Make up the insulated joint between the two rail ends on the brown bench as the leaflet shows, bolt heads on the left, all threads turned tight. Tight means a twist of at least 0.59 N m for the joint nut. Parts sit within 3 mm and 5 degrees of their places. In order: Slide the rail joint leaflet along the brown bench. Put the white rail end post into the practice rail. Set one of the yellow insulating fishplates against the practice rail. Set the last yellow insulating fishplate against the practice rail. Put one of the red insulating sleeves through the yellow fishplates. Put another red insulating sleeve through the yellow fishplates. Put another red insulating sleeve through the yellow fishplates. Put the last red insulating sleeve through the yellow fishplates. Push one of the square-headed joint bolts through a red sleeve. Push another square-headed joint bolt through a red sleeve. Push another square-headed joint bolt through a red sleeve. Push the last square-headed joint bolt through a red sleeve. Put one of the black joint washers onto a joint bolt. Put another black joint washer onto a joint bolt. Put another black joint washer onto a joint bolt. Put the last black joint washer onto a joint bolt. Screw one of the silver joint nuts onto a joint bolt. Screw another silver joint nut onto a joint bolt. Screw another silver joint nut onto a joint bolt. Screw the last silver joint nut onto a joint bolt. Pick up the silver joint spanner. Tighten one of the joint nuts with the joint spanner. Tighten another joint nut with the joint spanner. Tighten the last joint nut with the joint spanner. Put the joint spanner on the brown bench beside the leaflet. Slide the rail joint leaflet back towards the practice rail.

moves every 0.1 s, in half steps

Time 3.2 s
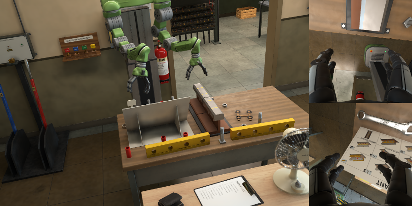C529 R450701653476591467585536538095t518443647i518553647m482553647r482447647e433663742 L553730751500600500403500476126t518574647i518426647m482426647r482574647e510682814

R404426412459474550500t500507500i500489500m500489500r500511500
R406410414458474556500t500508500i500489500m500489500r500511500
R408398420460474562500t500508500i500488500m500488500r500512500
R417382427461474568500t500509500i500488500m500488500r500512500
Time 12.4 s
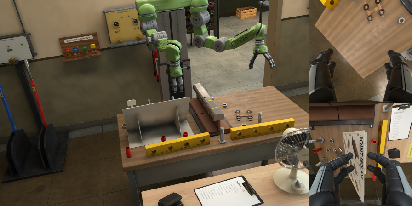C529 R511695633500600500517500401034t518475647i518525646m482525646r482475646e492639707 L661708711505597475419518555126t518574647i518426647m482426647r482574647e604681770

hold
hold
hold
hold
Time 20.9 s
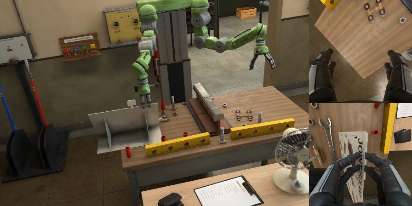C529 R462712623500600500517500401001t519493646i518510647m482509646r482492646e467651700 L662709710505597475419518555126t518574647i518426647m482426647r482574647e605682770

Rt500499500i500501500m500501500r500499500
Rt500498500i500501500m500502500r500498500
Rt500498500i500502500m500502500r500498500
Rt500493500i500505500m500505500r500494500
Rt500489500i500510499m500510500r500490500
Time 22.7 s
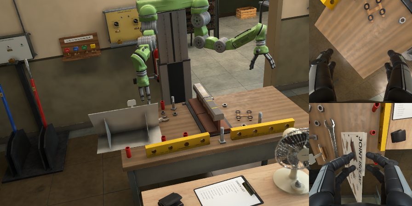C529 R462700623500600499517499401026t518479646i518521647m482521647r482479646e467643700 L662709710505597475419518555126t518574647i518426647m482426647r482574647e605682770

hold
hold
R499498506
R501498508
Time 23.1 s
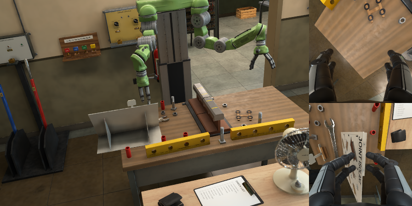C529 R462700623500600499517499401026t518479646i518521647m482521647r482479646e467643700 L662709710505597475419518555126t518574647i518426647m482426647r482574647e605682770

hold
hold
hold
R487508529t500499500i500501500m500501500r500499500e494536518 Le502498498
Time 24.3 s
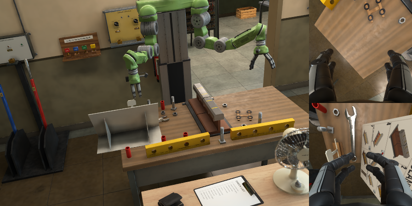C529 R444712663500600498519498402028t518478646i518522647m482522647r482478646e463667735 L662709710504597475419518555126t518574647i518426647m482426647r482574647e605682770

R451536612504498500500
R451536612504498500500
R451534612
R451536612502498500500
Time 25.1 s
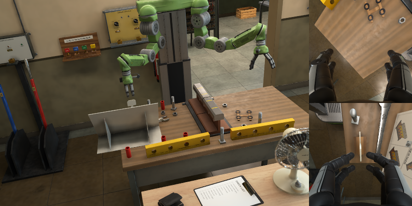C529 R429729698500600499521499402028t518478646i518522647m482522647r482478646e464684764 L662709711505597475419518555126t518574647i518426647m482426647r482574647e605682770

R498516504
hold
hold
hold
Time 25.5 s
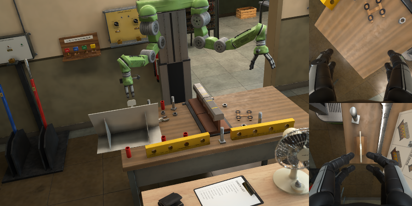C529 R429730698500600499521499402028t518478646i518522647m482522647r482478646e465685764 L662709710505597475419518555126t518574647i518426647m482426647r482574647e605682770

R500516502502498500500
R500532498
R500538498
R500532498
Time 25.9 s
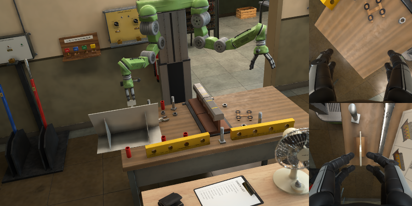C529 R429736697500600501522501402028t518478646i518522647m482522647r482478646e464688763 L662709710505597475419518555126t518574647i518426647m482426647r482574647e605682770

R500528502
R500522502
R500514502
hold
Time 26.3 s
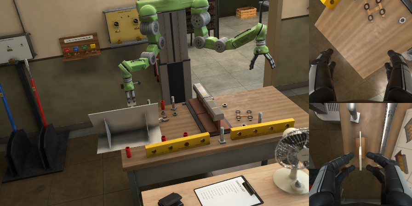C529 R429740697500600500522501402028t518478646i518522647m482522647r482478646e465690764 L662709711505597475419518555126t518574647i518426647m482426647r482574647e605682770

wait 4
R498500500
hold
hold
hold
Rt500505500i500495500m500495500r500505500
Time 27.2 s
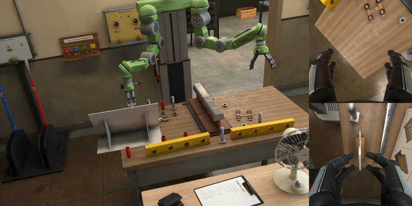C529 R429740697500600500522500402028t518478646i518522647m482522647r482478646e465690764 L662709710505597475419518555126t518574647i518426647m482426647r482574647e605682770

hold
Rt500505500i500495500m500495500
Rt500505500i500494500m500495500r500505500
Rt500505500i500495500m500495500r500505500
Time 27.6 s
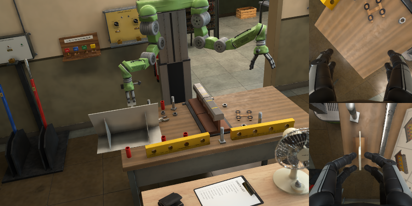C529 R429740697500600500522500402015t519485646i518516647m482516647r482483646e465690764 L662709710505597475419518555126t518574647i518426647m482426647r482574647e605682770

Rt500505500i500494500m500495500r500505500
Rt500505500i500494500m500494500r500505500
Rt500505500i500494500m500494500r500505500
Rt500505500i500494500m500494500r500505500
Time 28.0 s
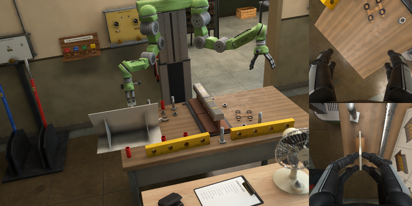C529 R429740697500600500522500402003t519491647i518510647m482510647r482489647e465690764 L662709710505597475419518555126t518574647i518426647m482426647r482574647e605682770

Rt500499500i500499500m500494500r500505500
Rt500507497i500489495m500490495r500508496
Rt500520489i500471482m500472483r500527484
Rt500532479i500458467m500459467r500541468
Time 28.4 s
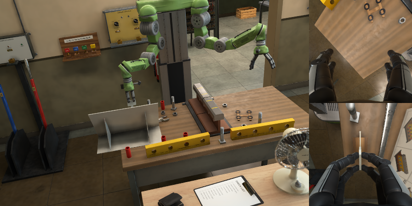C529 R429740697500600500522500402000t519492647i518508647m482507647r482491646e465690764 L662709710505597475419518555126t518574647i518426647m482426647r482574647e605682770

Rt500534476i500454462m500456463r500545464
Rr500544464
Ri500455463r500543465
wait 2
R504470500
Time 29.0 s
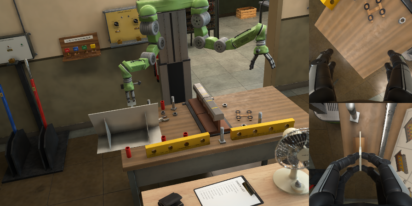C529 R429740697500600500522500402000t519493646i518507646m482506646r482492645e465690764 L662709710505597475419518555126t518574647i518426647m482426647r482574647e605682770

R511440493502500498500e494478483
R529430467509498493500e485468452
R549440437513498487500
R565452418511498491500
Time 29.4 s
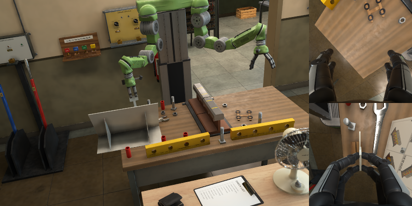C529 R437727688505600506523505403000t519493646i518507646m482506646r482492645e463683755 L662709711505597475419518555126t518574647i518426647m482426647r482574647e605681770

R574462421504498498500
R584466440493500509500
R592466463484502517500e538514498 Le500498500
R596470484480504518500
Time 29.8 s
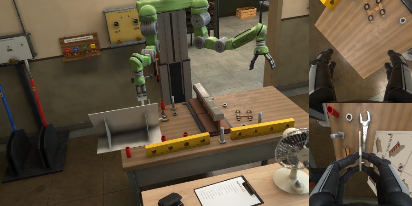C529 R454721676497600501522502402000t519493646i518507646m482506646r482492645e467679748 L662709710505597475419518555126t518574647i518426647m482426647r482574647e605681770

R601472492480504516500
R605472494483504508500
R611474495484504498500
R612472501485502488500
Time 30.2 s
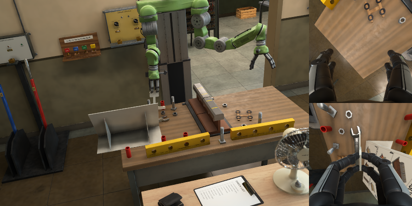C529 R476715675492599489519491402000t519493646i518507646m482506646r482492645e475680753 L662709711505597475419518555126t518574647i518426647m482426647r482574647e605681770

R612472507486500482500
R611470517482500482500
R612470523477498486500
R612470527477498492500
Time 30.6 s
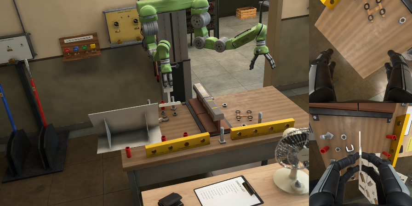C529 R500709677502597475518475405000t519493646i518507646m482506646r482492645e479682759 L662709710505597475419518555126t518574647i518426647m482426647r482574647e605681770

R612472527479498494500
R612474527482500496500
R614476526488500497500
R614478522494500495500
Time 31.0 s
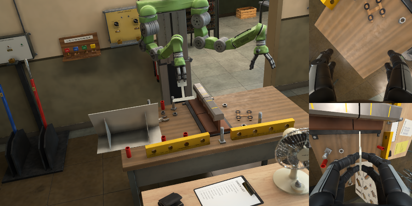C529 R524704682503593465518465408000t519493646i518507646m482506646r482492645e484682762 L662709711505597475419518555126t518574647i518426647m482426647r482574647e605681770

R614480522497500494500
R612482525499500494500
R612484527497500494500
R606490525494500495500
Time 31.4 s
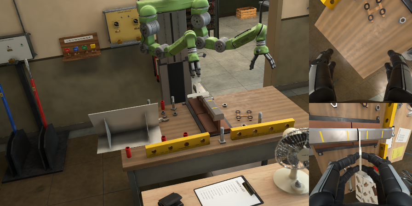C529 R547700687506593463516462409000t519493646i518507646m482506646r482492645e493678759 L662709710505597475419518555126t518574647i518426647m482426647r482574647e605681770

R595498520492500497500
R561512512
R524524504
R500520500
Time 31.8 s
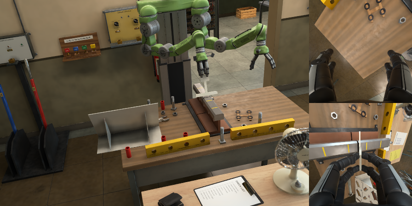C529 R559704689506592460516460410000t519493646i518507646m482506646r482492645e500678758 L662709710505597475419518555126t518574647i518426647m482426647r482574647e604681770

Re507538493
Re509534491
Re507526493
hold
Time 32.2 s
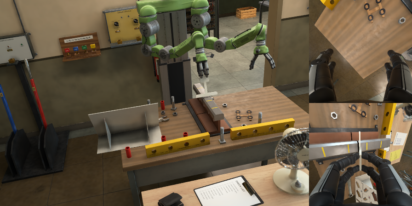C529 R558704689507592460516460410000t519493646i518507646m482506646r482492645e501682757 L662709710505597475419518555126t518574647i518426647m482426647r482574647e604681770

hold
hold
hold
hold
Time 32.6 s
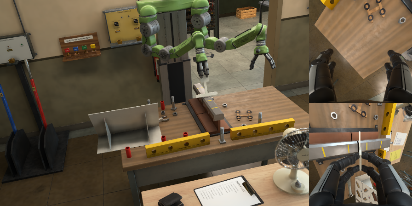C529 R559704689507592460516460410000t519493646i518507646m482506646r482492645e501682757 L662709710505597475419518555126t518574647i518426647m482426647r482574647e604681770

hold
R496498502
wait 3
R498504504496496498500
R498510504492494497500
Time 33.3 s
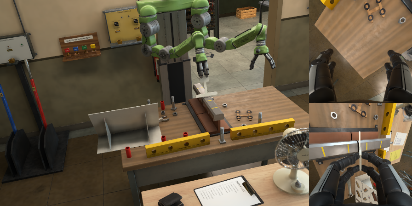C529 R558704689507591460516459410000t519493646i518507646m482506646r482492645e501682758 L662709710505597475419518555126t518574647i518426647m482426647r482574647e605681770

R497512506
R497508508
R497504508
R497506508
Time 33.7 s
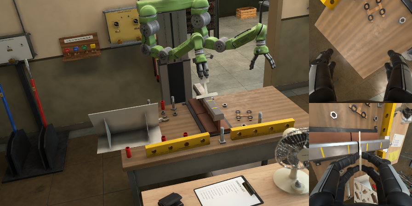C529 R558706689509590457518457412000t519493646i518507646m482506646r482492645e499685759 L662709711505597475419518555126t518574647i518426647m482426647r482574647e605681770

R497506510
R497504508502500500500
R499496494510500501500
R500490478522500504500
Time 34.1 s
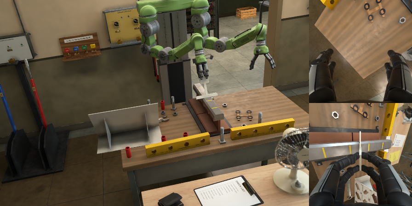C529 R558707690508591460518459411000t519493646i518507646m482506646r482492645e499684759 L662709711505597475419518555126t518574647i518426647m482426647r482574647e605681770

R504490464530500505500
R504492458534500505500
R504496458534500505500
R504498460532500505500
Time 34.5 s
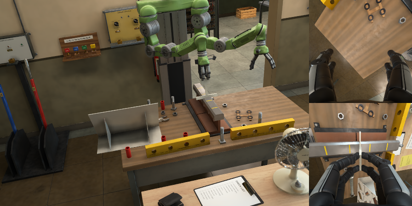C529 R560706682504598481519481404000t519493646i518507646m482506646r482492645e507672746 L662709710505597475419518555126t518574647i518426647m482426647r482574647e604681770

R502502464528500503500
R501502472522500502500
R499504486512500501500
hold
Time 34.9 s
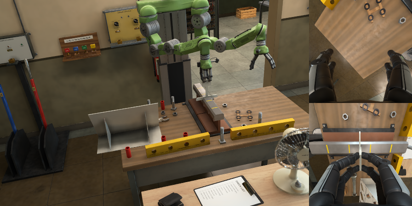C529 R561707677501600497519497402000t519493646i518507646m482506646r482492645e511663736 L662709710505597475419518555126t518574647i518426647m482426647r482574647e604681770

hold
R498498504
hold
hold
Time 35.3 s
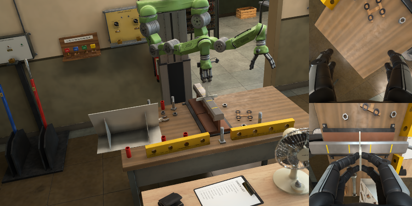C529 R561707677501600497519497402000t519493646i518507646m482506646r482492645e511664736 L662709711505597475419518555126t518574647i518426647m482426647r482574647e604681770

R498520500
R498540500
R496552502
R498550502
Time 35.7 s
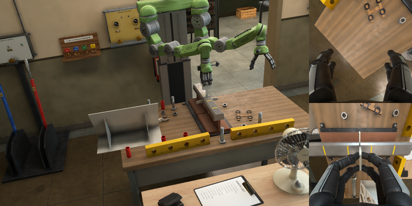C529 R561714676501600497519497402000t519493646i518507646m482506646r482492645e511668736 L662709710505597475419518555126t518574647i518426647m482426647r482574647e604681770

R498554504
R498554502
R496550502500500498500
R496544502
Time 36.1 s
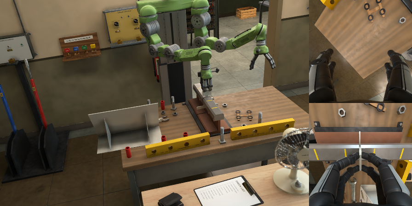C529 R561725676502600498519497402000t519493646i518507646m482506646r482492645e510674737 L662709711505597475419518555126t518574647i518426647m482426647r482574647e604681770

R498534502
R498526502
R498524502
R498522502
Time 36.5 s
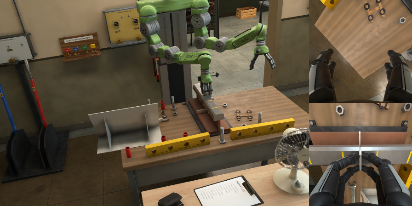C529 R561732676502600498519497402000t519493646i518507646m482506646r482492645e510677737 L662709710505597475419518555126t518574647i518426647m482426647r482574647e604681770

R498518502
R498514504
R498508502
hold
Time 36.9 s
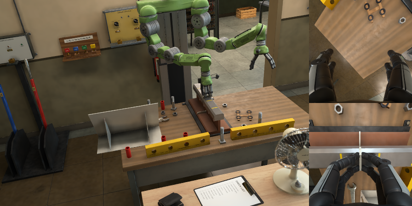C529 R561735676502600498519497402000t519493646i518507646m482506646r482492645e509678737 L662709710505597475419518555126t518574647i518426647m482426647r482574647e604681770

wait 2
Rt500525484i500463475m500465475r500535476
Rt500509496i500486494m500486494r500514494
Rt500499500i500500501m500500501r500500501
Rt500499500i500501500m500501500r500499500
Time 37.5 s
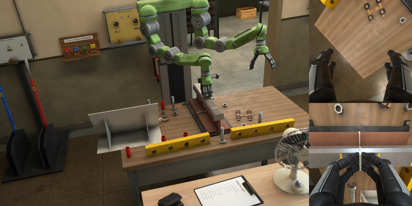C529 R561735676502600497519497402000t519492646i518508647m482507647r482491646e510678737 L662709711505597475419518555126t518574647i518426647m482426647r482574647e604681770

Rt500499499i500501499m500501499r500499499
Rt500499499i500502499m500502499r500499499
Rt500495500i500506500m500507500r500495500
Rt500487501i500514500m500514501r500487501
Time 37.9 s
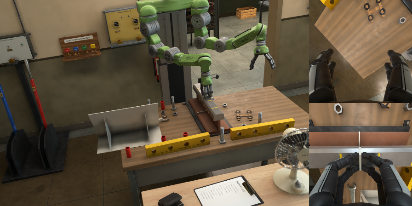C529 R561735676502600498519497402004t519490646i518510646m482509646r482490645e510678737 L662709710505597475419518555126t518574647i518426647m482426647r482574647e604681770

Rt500485501i500516500m500516501r500484501
Rt500486500i500510500m500514500r500485501
R498502504t500491500i500502500m500509500r500488501
Rt500498500m500501500r500496501
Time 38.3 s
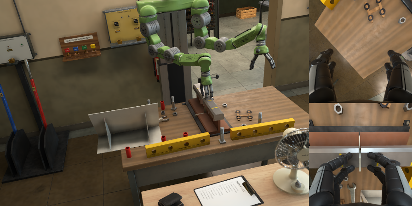C529 R561735676502600498519497402035t519473646i518524646m482526646r482476645e510678737 L662709710505597475419518555126t518574647i518426647m482426647r482574647e604681770

Rt500509498i500488497m500486497r500510498
Rt500523493i500472488m500468488r500529489
Rt500532486i500460476m500457476r500543477
Rt500525488i500469481m500468481r500534481
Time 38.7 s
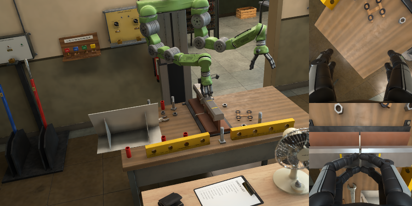C529 R561735676502600498519497402000t519491641i518502638m482505639r482494639e510679737 L662709710505597475419518555126t518574647i518426647m482426647r482574647e604681770

Rt500487506i500520509m500517507r500484507
hold
Rm500516506r500484506
Rt500493502
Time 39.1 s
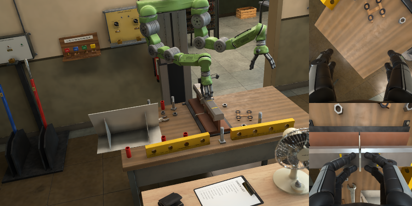C529 R561735676502600497519497402022t519481646i518519646m482519646r482482645e509678737 L662709710505597475419518555126t518574647i518426647m482426647r482574647e604681770

Rt500496501r500495502
Rt500496501r500495501
R496500504i500501500r500495501
R496490504r500494501
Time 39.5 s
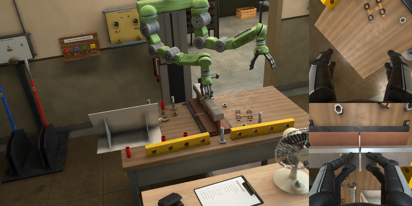C529 R561735676502600498519497402029t519477647i518522647m482521646r482478646e510678737 L662709710505597475419518555126t518574647i518426647m482426647r482574647e604681770

R498478504
R498468502t500501500r500499501
R498470502r500502500
R498480502
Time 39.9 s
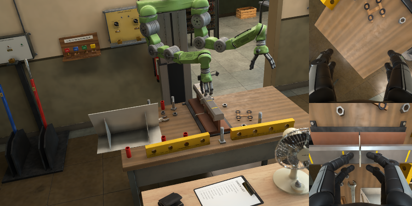C529 R561729676502600497519497402029t519477647i518522647m482522646r482476647e509676737 L662709711505597475419518555126t518574647i518426647m482426647r482574647e604681770

R498492502
hold
hold
R498488502t500495500i500505500m500506500r500495500
R498478502t500490500i500511500m500512500r500490500
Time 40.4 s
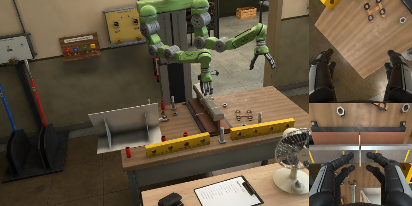C529 R561729676502600498519497402031t519476647i518523647m482523647r482477647e510675737 L662709710505597475419518555126t518574647i518426647m482426647r482574647e604681770

R498472502t500488500i500513500m500513500r500487500
R498476502r500491500
R498484502
R498494502
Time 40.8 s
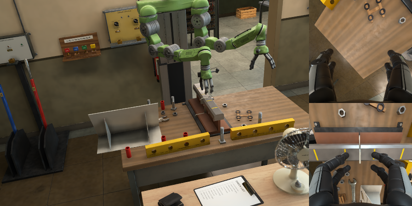C529 R561724676502600497519497402054t519465647i518535647m482535646r482465647e510673737 L662709711505597475419518555126t518574647i518426647m482426647r482574647e604681770

hold
hold
hold
B505498500
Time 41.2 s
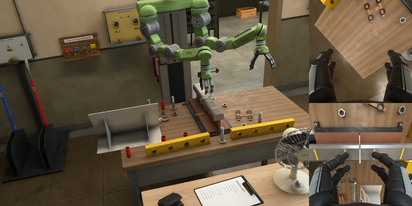C529 R561724676502600498519497402055t519464647i518536647m482535646r482464647e510673737 L662709710505597475419518555126t518574647i518426647m482426647r482574647e604681770

B512495500
B521490500
B530486500
R495502493 B538483500
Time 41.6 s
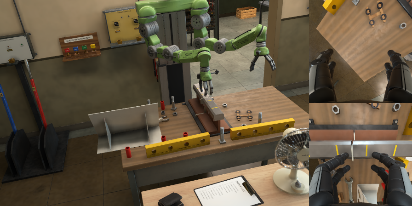C529 R558724667502600497519497402055t519464647i518536647m482535646r482464647e508673728 L660709701504597475419518555126t518574647i518426647m482426647r482574647e602681762

B544480500
B549478500
B553476500
B555475500
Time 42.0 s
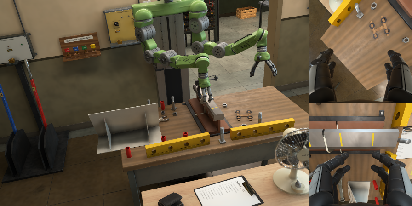C529 R553724648502600498519497402055t519464647i518536647m482535646r482464647e502673708 L655709682505597475419518555126t518574647i518426647m482426647r482574647e597681741

B555475500
B554476500
B552476500
B547478500
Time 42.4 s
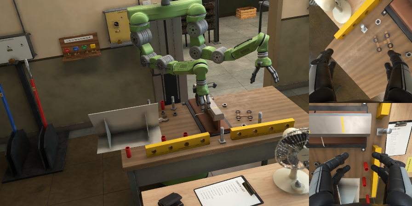C529 R546724621502600498519497402055t519464647i518536647m482535646r482464647e496673684 L648709655505597475419518555126t518574647i518426647m482426647r482574647e591681718

B542481500
B535484500
B527488500
B518492500
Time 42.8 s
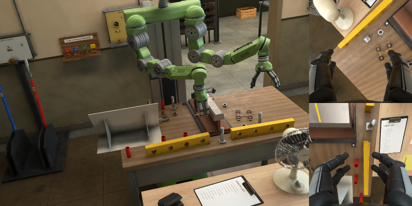C529 R542724607502600498519498402055t519464647i518536647m482535646r482464647e492673669 L644709641505597475419518555126t518574647i518426647m482426647r482574647e587681702

B509496500
hold
hold
hold
